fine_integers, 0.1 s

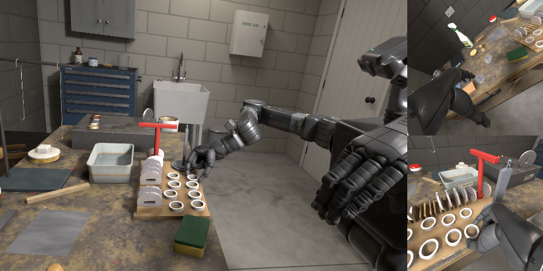R 525 -192 26, 40 42 -82, 72 -69 -1, 22, tips 15 19 124, 15 70 125, 6 43 69, -9 40 61, -22 40 55. L 380 281 238, 0 0 -100, -100 0 0, 96, tips 15 12 123, 21 -106 124, 4 -106 125, -13 -107 122, -28 -104 102. Base. Camera 658 542 411, -19 -93 -32, -98 16 12
52506,-19167,2601,-25627,-10853,-8114,2228,1513,1933,12429,1518,6984,12489,630,4337,6915,-944,4000,6136,-2161,3990,5547,37971,28137,23803,22185,-22224,14,9600,1504,1197,12309,2111,-10565,12424,399,-10618,12530,-1256,-10691,12154,-2815,-10436,10223,0,0,0

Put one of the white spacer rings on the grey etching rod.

52643,-19268,3605,-25673,-10830,-8134,537,1526,2459,12407,1513,6907,12480,627,4334,6774,-1043,4094,6073,-2146,4036,5484,38041,28114,23794,22185,-22223,9,9600,1502,1197,12309,2111,-10565,12424,399,-10618,12530,-1256,-10691,12154,-2815,-10436,10223,0,-11,-2
